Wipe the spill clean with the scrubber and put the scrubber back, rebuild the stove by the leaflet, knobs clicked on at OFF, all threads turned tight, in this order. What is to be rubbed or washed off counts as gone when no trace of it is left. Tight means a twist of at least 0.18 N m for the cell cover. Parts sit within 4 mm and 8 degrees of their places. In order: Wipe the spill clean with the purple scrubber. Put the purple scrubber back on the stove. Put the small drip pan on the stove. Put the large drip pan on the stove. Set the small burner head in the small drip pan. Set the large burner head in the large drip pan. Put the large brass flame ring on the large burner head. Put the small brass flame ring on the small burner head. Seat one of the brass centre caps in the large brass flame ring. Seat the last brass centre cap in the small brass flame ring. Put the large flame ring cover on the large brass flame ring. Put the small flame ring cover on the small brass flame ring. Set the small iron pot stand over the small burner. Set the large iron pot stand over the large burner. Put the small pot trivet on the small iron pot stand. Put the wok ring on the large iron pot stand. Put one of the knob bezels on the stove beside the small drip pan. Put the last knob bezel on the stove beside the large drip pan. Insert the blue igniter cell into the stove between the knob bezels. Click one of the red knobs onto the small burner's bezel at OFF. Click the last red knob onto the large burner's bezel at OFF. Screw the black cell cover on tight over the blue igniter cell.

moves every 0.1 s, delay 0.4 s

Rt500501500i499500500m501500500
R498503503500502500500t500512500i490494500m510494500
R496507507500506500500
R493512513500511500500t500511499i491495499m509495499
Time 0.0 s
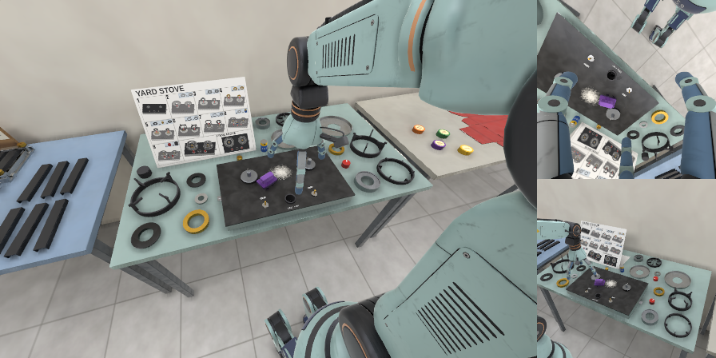C550 R519594342500600500412500453142t500418647i571541647m429541647e542507262 E472549

R491517517500515500500t500507499i491495499m509495499
R490519518500516500500t500506500i490495500m510495500
R489520519500517500500t500505500i490494500m510494500
R489520520501518500500t500506500i489494500m511494500
R489520520501518500500t500507500i490494500m510494500
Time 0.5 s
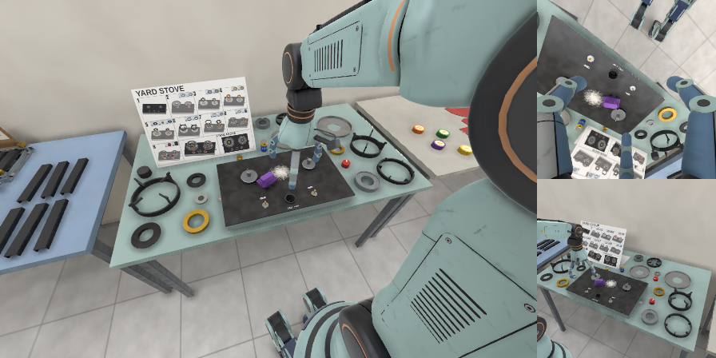C550 R516598346500600500407500464122t500431647i560534647m440534647e541507266 E472549

R489520520500517500500t500508500i490494500m510494500
R489520519500517500500t500508500i490494500m510494500
R489520520501518500500t500508500i495497500m505497500
R490519520501518501500t500509500i496497500m504497500
R490520519500517501500t500510500i497498500m503498500
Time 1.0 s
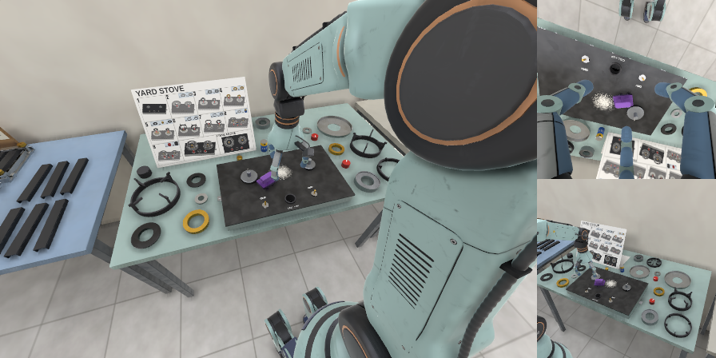C550 R510609357500600500400500496092t500441646i544526647m456526647e536511280 E472549

R489520519500517500500t500501500
R489520519501517500500t500512498i482490495m518490495
R489520519501517500500t500505500i499499500m501499500
R490521519501518500500
R490522518501518500500
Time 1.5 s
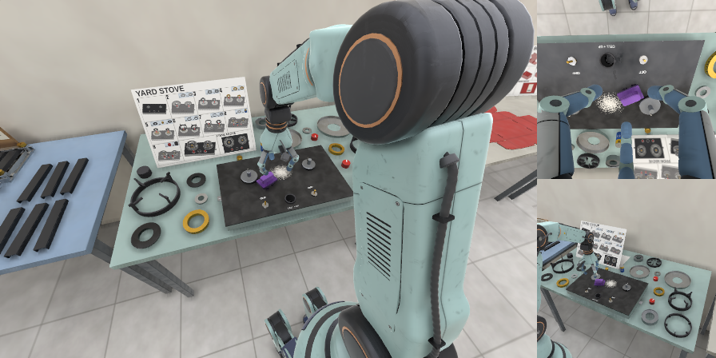C550 R504620368500600499404500529070t500455647i536521647m464521647e531518294 E472549

R491523517500517500500
R492522515500516500500i501501500m499501500
R494520511501514500500
R496518507501512500500
R498516503501508501500
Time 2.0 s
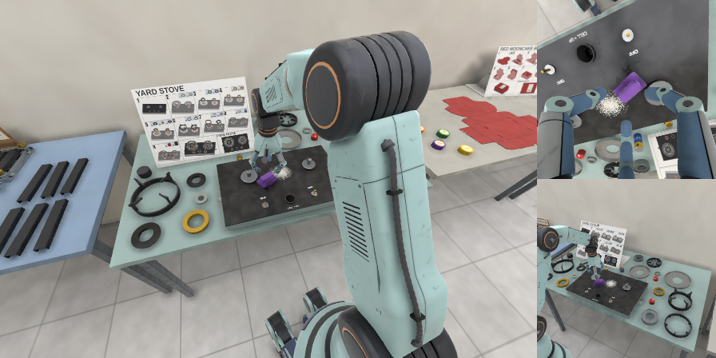C550 R498632378500600500420500560063t500460646i534519647m466519647e526526306 E472549

R500513501500504501500
R500508500
R500503500
hold
hold
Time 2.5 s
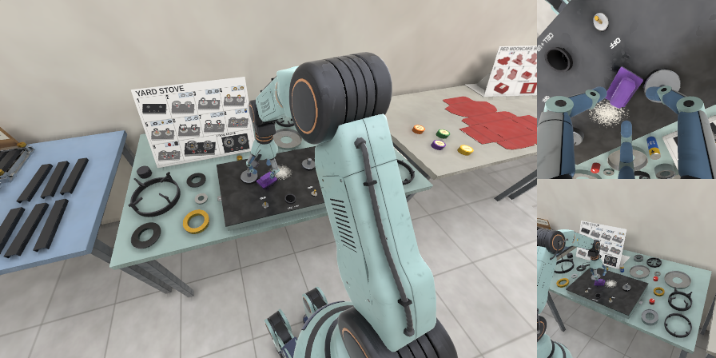C550 R496642382500600500435500576064t500460646i534520647m466520647e523534313 E472549

hold
R501504501
R502509501
R502514501
R501517501
R500513500
R500507500
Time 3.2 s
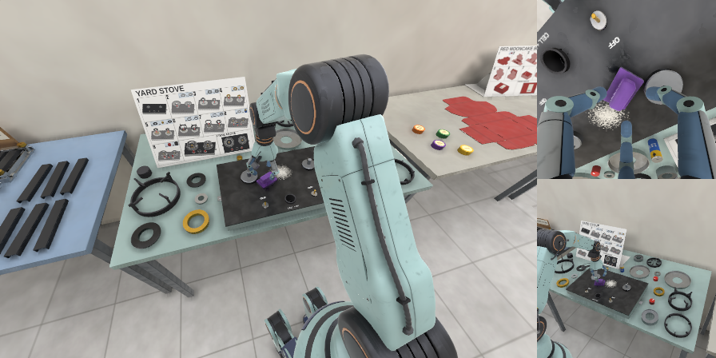C550 R496644382500600500435500576064t500460646i534520647m466520647e523535314 E472549

hold
hold
hold
Rt500505500i496498500m504498500
hold
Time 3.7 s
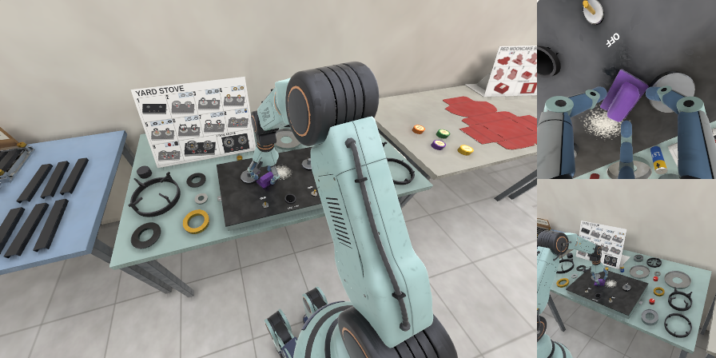C550 R497651383500600500435500576064t500460646i534520647m466520647e522537317 E472549

Rt500505500i496498500m504498500
Rt500505500i496498500m504498500
Rt500505500i496498500m504498500
Rt500505500i496498500m504498500
Rt500505500i496497500m504497500
Rt500505500i496497500m504497500
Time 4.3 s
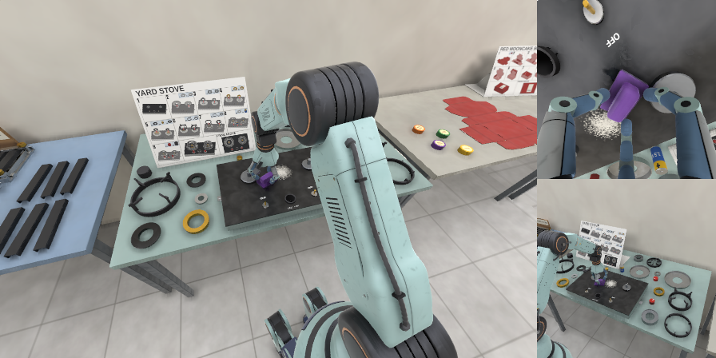C550 R497651383500600500435500576055t500465646i531518647m469518647e522537317 E472549

Rt500505500i496498500m504498500
Rt500505500i496498500m504498500
Rt500499500i496498500m504498500
Rt500499500i496497500m500499500
Ri495497500m499500500
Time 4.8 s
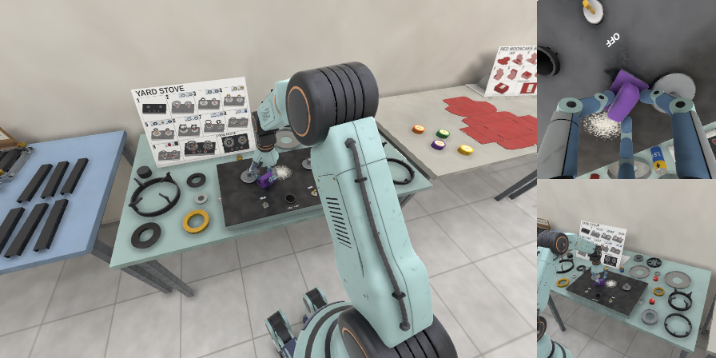C550 R497651383500600500435500576040t500473646i525514647m475514647e522537317 E472549

Rt500502499i499499499m501499499
Rt500518492i481488489m521488489
Rt500533482i465479472m538478472
Rt500541472i458474458m543474459
Rt500540473i467475464m533476465
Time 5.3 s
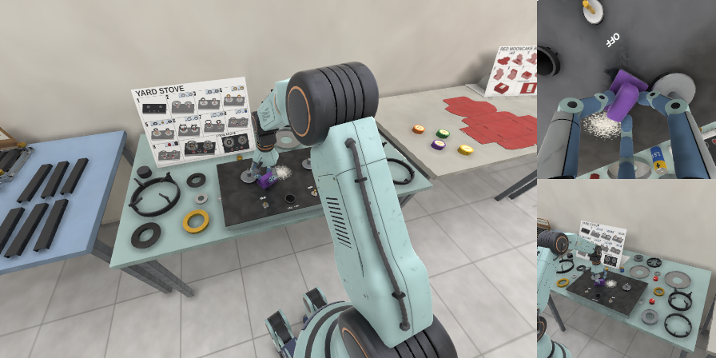C550 R497651383500600500435500576036t500473647i520513647m477514647e522537317 E472549

Rt500541472i471476468m528476469
Rt500540473
hold
Ri471475467
hold
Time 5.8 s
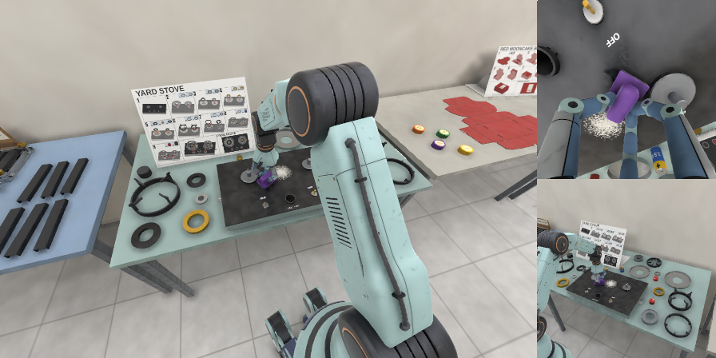C550 R497651383500600500435500576017t500475645i505511640m495511639e522537317 E472549

hold
R505501505500500499500
R514504513498500499500
R520506518498500499500
R523507520
R524508520
R524507520t500539474
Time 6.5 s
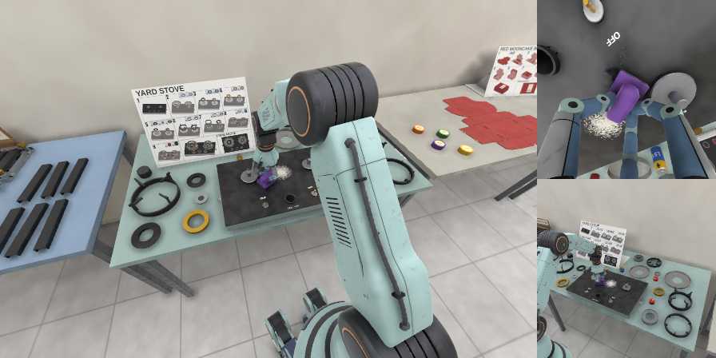C550 R497651384500600500435500576017t500476645i505511640m496511640e522538317 E472549

R527506510
R533506492
R528506493
R513506513
R495506530
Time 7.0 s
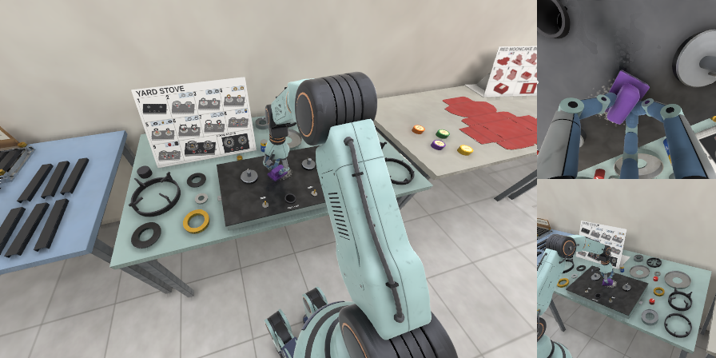C549 R509652394501600498435502576017t500476645i505512640m496512639e527544324 E472549

R479507534
R473508520
R477508497
R491508479
R510507469
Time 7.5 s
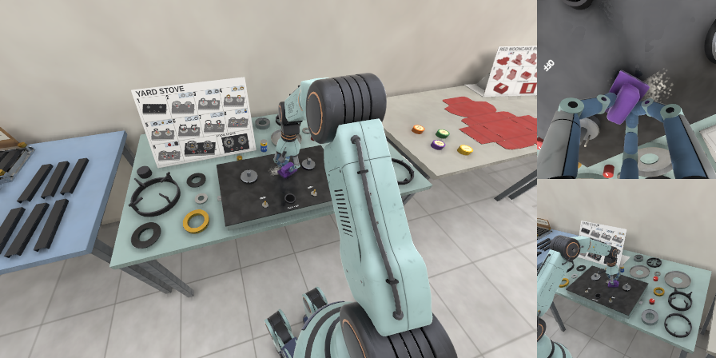C549 R518652399501600498435502576017t500477645i505512640m496512639e531546327 E472549

R525507472499500500500
R530507487
R519507506
R499507524
R480507531
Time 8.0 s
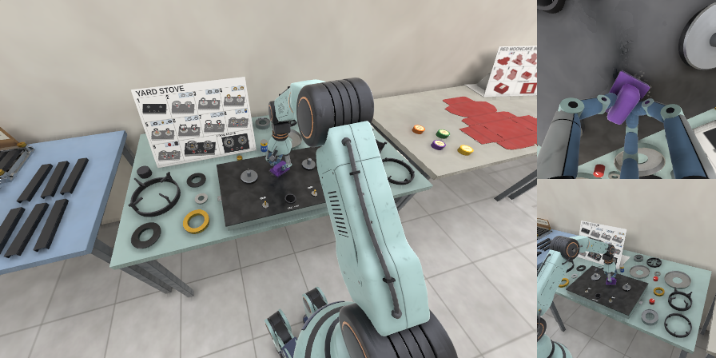C550 R512652397501600499435502576017t500477644i505512640m496512640e528545325 E472549

R467508525
R473508506
R492508481
R511507466
R526507464
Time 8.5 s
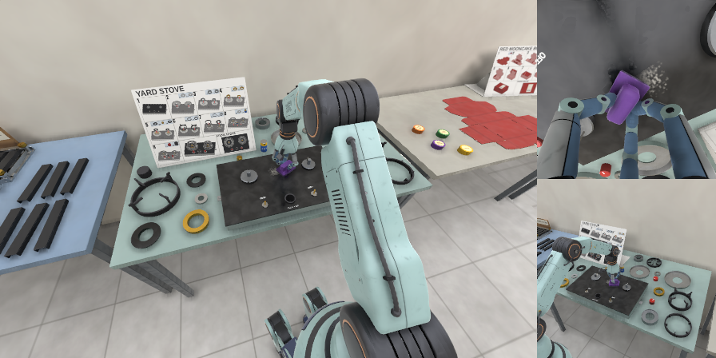C550 R515652402501600498435503576017t500477645i505512640m496512639e530548328 E472549

R527507481
R518507507
R502507526
R484507533
R474508523
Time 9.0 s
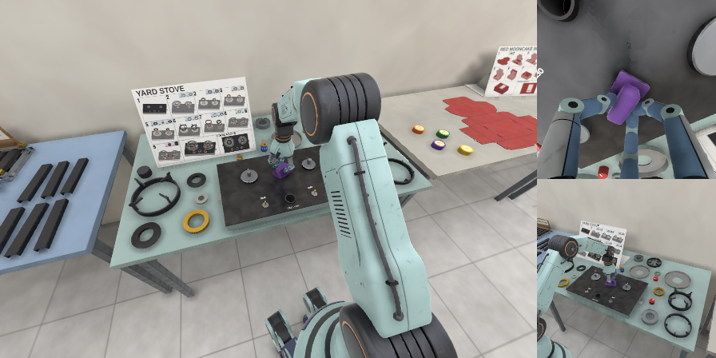C549 R515652394501600499435502576017t500477644i505512640m496512640e530542324 E472549

R472508504
R485508485
R506507471
R524507471
R533507480
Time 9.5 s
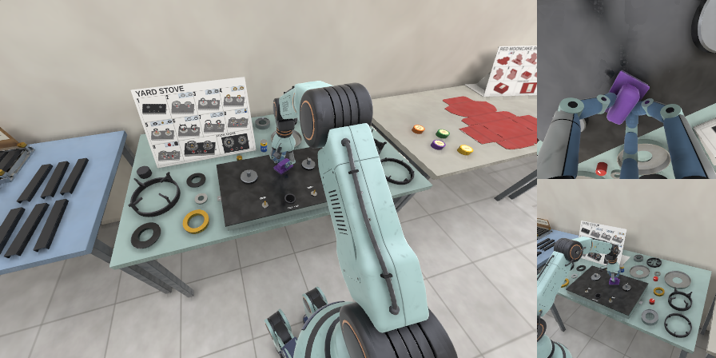C550 R513652403501600498435503576017t500477645i505512640m496512639e528550329 E472549

R524506499
R502507521
R482507533
R469508531
R471508520
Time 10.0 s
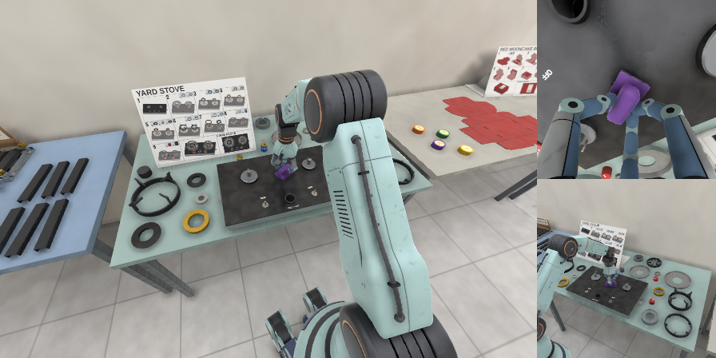C549 R518652394501600498435502576017t500477644i505512640m496512639e531542324 E472549

R485508508
R494508502
hold
hold
R497497497500497500500
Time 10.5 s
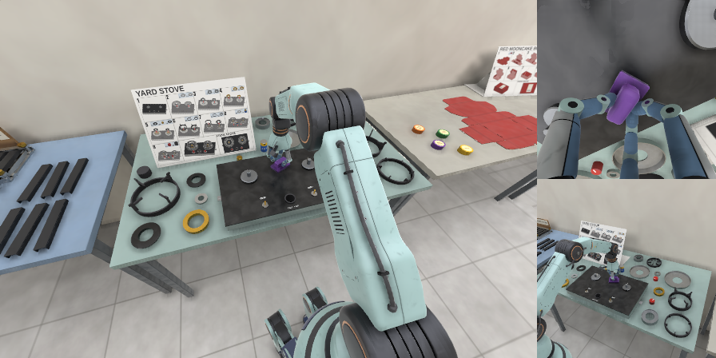C550 R510652406502600498435503576017t500477645i505512640m496512639e527553331 E472549

R497487490500494500500
R497483474500489500500
R497485459500485500500
R497490453500483499500
R496495454499484499500
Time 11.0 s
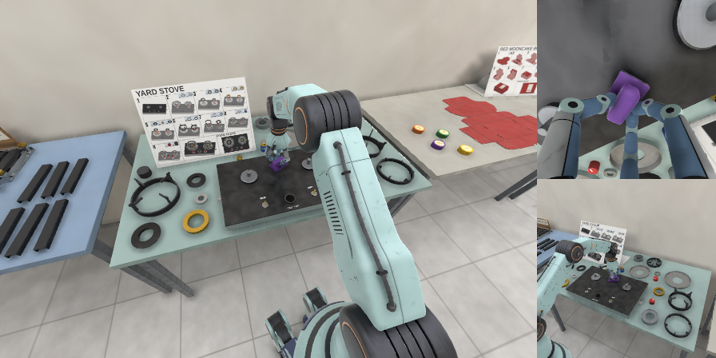C550 R509652405502600498433503575017t500477645i505512640m496512640e527553330 E472549

R497502461499486499500
R498508471499489500500
R499511483499492500500
R499510494
R499507499
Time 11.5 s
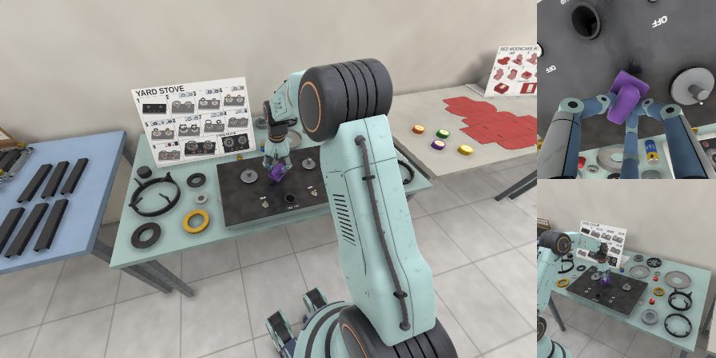C550 R507645385503600499416503555017t500477645i505512641m496512640e527535316 E472549

hold
hold
hold
hold
R500501500499499500500
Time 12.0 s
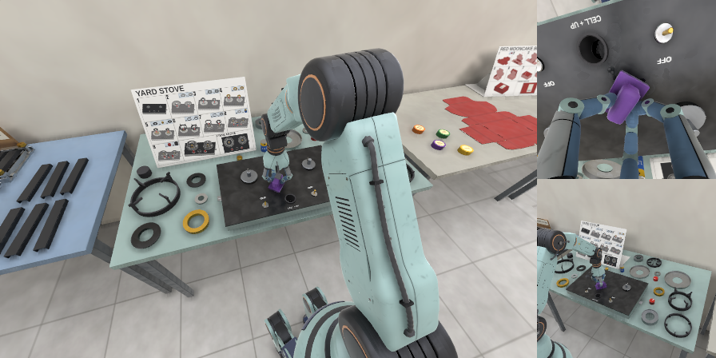C550 R507650377503600499410504544017t500477645i505512641m496512640e526533313 E472549

R501502500
R501503500499500500500
R500504500
R500505500
R500506500
R500504500
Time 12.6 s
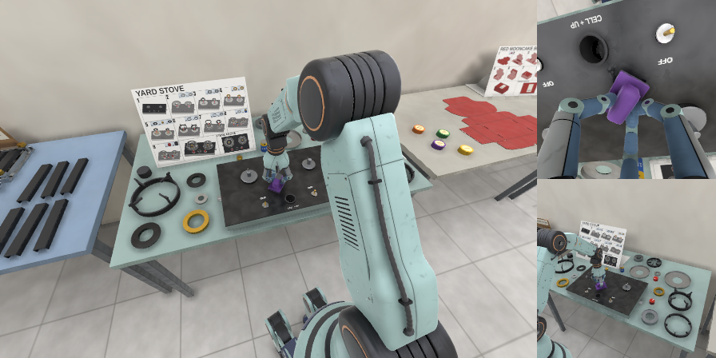C550 R507650377503600497410504543017t500477645i505512641m496512640e526533314 E472549

R500500500
hold
hold
hold
hold
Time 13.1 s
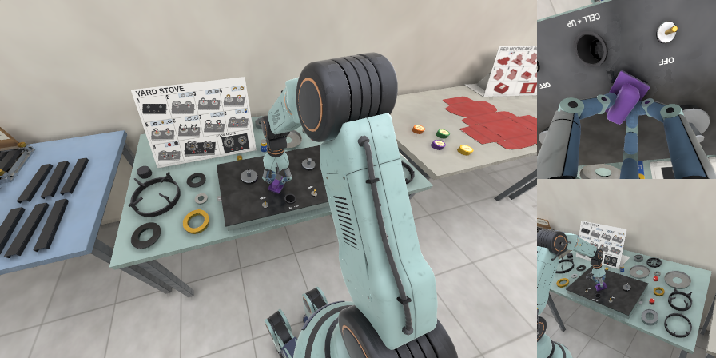C550 R507652377503600497410504544017t500477645i505512640m496512640e526534315 E472549

hold
Rt500527486i478483481m521483482
Rt500507498i494495497m505495497
Rt500498500i501501500m499501500
Rt500497500i503502500m497502500
Rt500494500i508504501m492504501
Rt500489500i515505503m485505504
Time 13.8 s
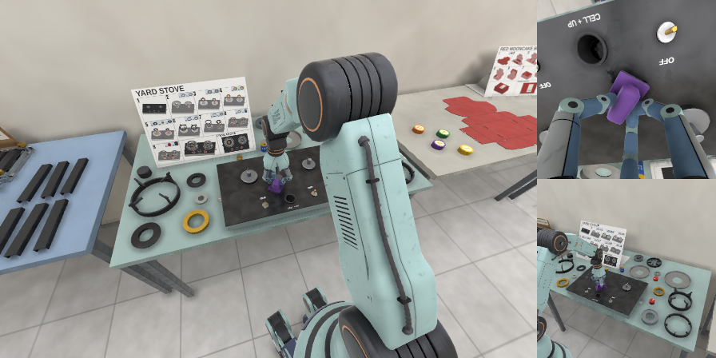C550 R507652377503600497410504544017t500476645i505512641m496512640e526534315 E472549

Rt500490501i517503504m482503505
Rt500497501i514502504m485501505
R500497500i509500503m490500503
R500489500i505500501m494500501
R500481500
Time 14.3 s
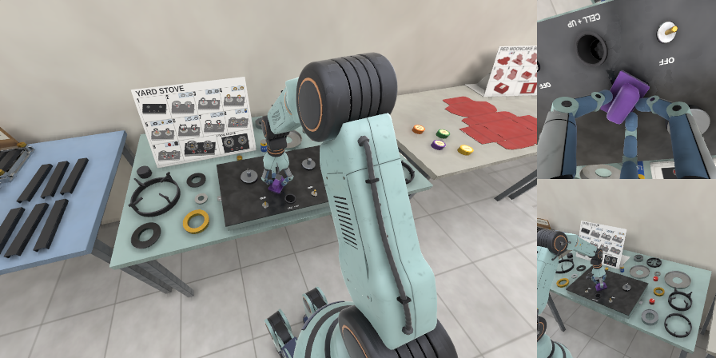C550 R507652377503600497410504544037t500466645i516516643m485517643e526534315 E472549

R500477500i502500500
R500479500
R500488500
hold
hold
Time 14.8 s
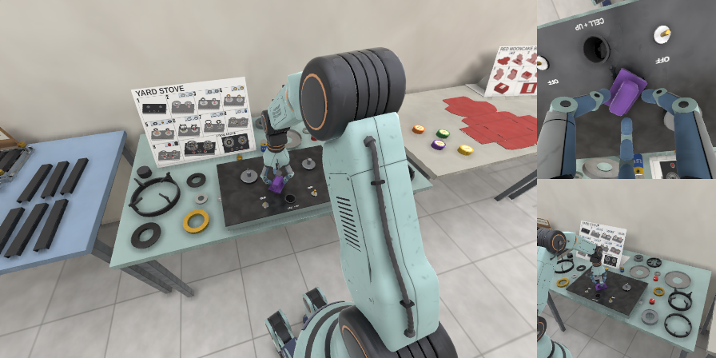C550 R507646377503600497410504544051t500466646i528517646m471517646e526532313 E472549

hold
B504498500
B512494499
B524489498
B535484497
B544479497
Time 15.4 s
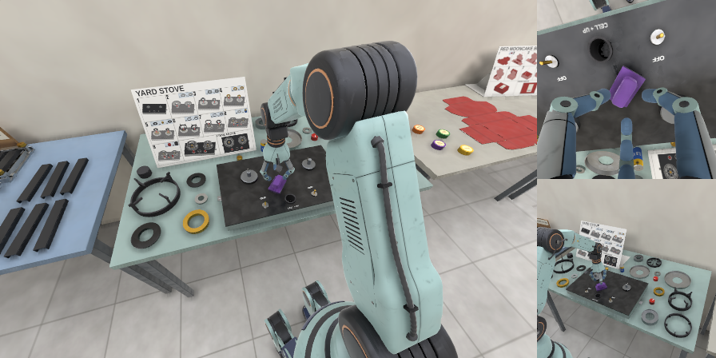C550 R507642377503600497410504544051t500466646i529517646m471517646e527530310 E472549

B550476496
B554475496
B557473496
B558473496
B555474496
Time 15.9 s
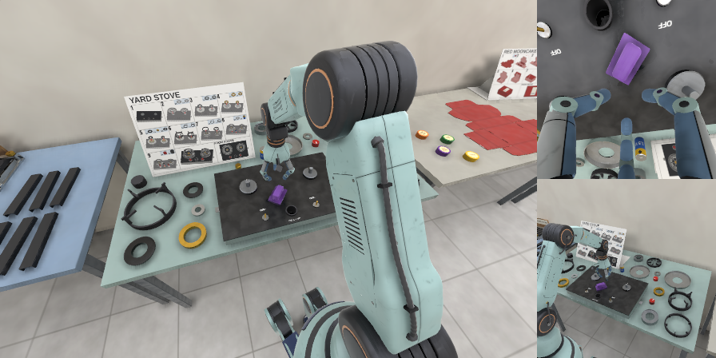C549 R507642377503600497410504544051t500466646i529517646m471517646e527530311 E472549

B550476496
B543479496
B535483497
B526488498
B515494499
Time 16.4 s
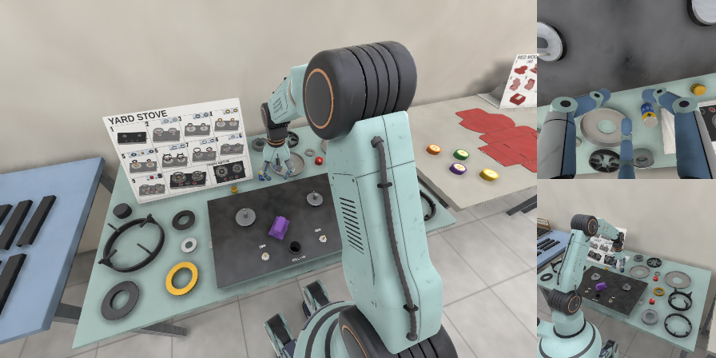C550 R507642377503600497410505543051t500466646i529517646m471517646e527530310 E472549

hold
hold
hold
hold
hold
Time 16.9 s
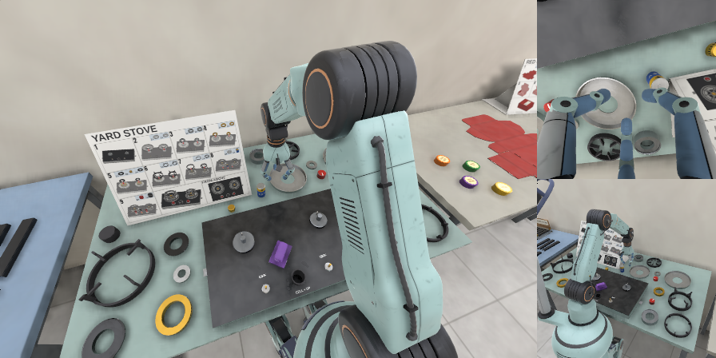C550 R507642377503600497410505543052t500466646i529517646m471517646e527530309 E472549

hold
hold
R498505511500501499500t500509500i492495500m507496500
R496510523499502498500t500505499i494497499m505497499
R494515535499502497500t500518493i477487490m523487490
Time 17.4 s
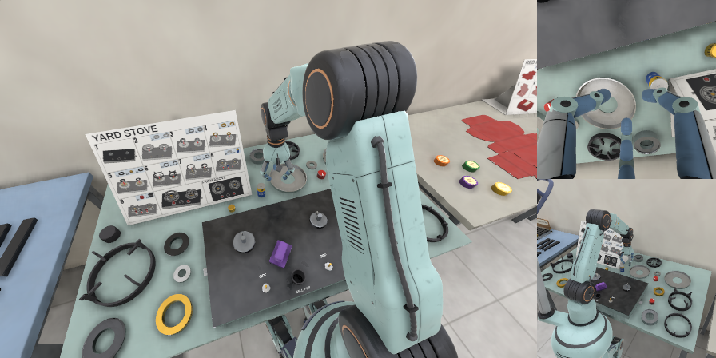C550 R507642377503600497410504543052t500466646i529517646m471517646e527530310 E472549

R493518542499502497500t500504500i496498500m503498500
R493520543499503497500t500501502i500500502m500500502
R493522541499503497500t500497504m494503505
R494522532500503497500t500511495i485491493m515491493
R496522522500502497500t500501500i499499500m501500500
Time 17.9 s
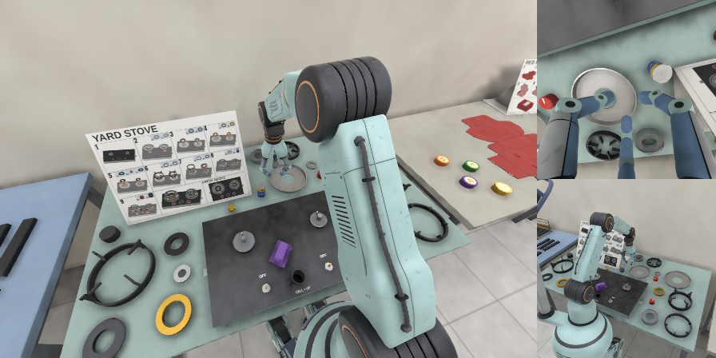C550 R505646386506600496411507545033t500474645i520512645m479512644e525538318 E472549

R498518512i503502501m497501501
R499513504
R500506500
Ri502501501
R500500500
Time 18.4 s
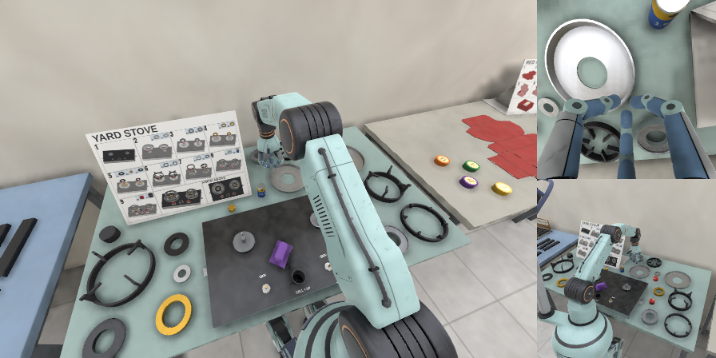C550 R502657405512599493414514549013t500483643i511506643m489507642e520562333 E472549

hold
hold
R500501501500501500500
R501503503500502500500
R502504504500503500500
R502505503500503500500
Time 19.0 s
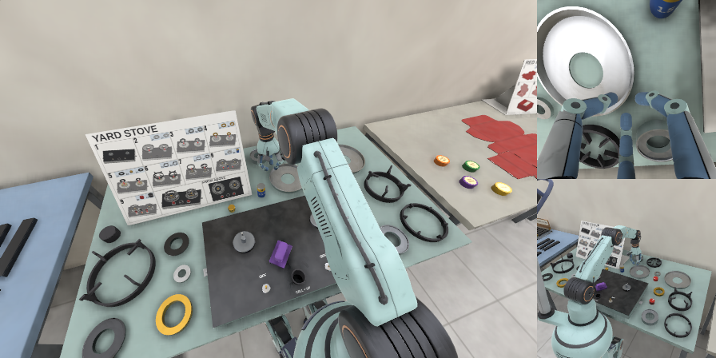C550 R502661406512599493414514550030t500477646i520512647m480511646e520565334 E472549

R501505501
R500505500
R500505500
R500506500
R500506500
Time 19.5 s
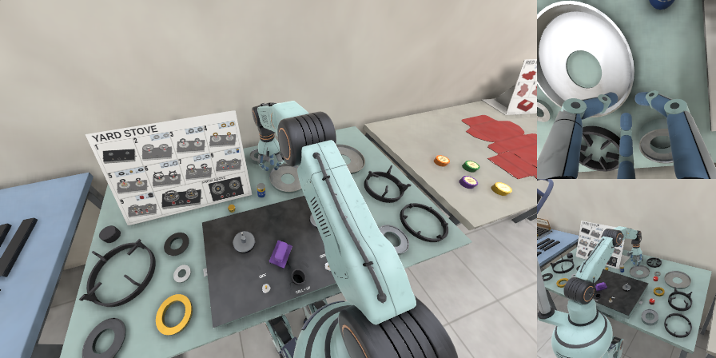C550 R502663407512599492416514553030t500477646i520512647m480511646e520567335 E472549

R500506500
R500506500
R500506500
R500505500
R500500500
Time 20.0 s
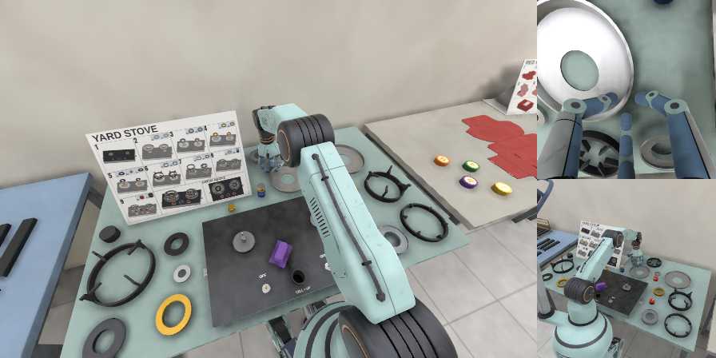C550 R502666407512599492416514553030t500477646i520512647m480511646e520569336 E472549

Rm500501501
hold
hold
hold
hold
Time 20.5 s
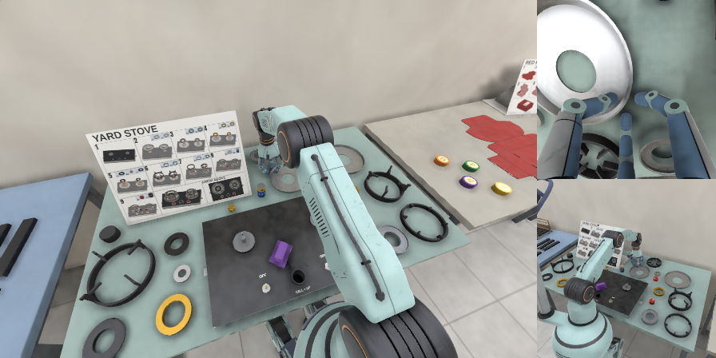C550 R502667407512599493416514553030t500477646i520511646m480511646e520570336 E472549

R500500499t500504500i496498500m505498500
hold
Rt500504500i496498500m505497500
Rt500504500i496497500m505497500
Rt500504500i496497500m505497500
Rt500504500i496497500m505497500
Rt500504500i495498500m505497500
Rt500504500i495498500m505497500
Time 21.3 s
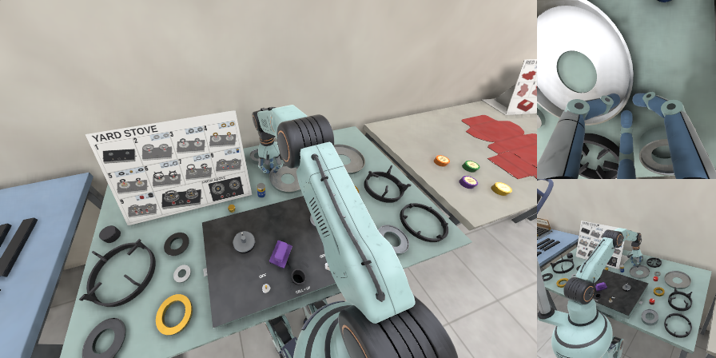C550 R502667407512599493416514553021t500481646i516509647m485509647e520570336 E472549

Rt500504501i495498500m505497500
Rt500499500i495497500m505497500
Rt500499500i495497500m504497500
Rt500503499i498499499m503498498
R500500500t500517492i483490487m519489486
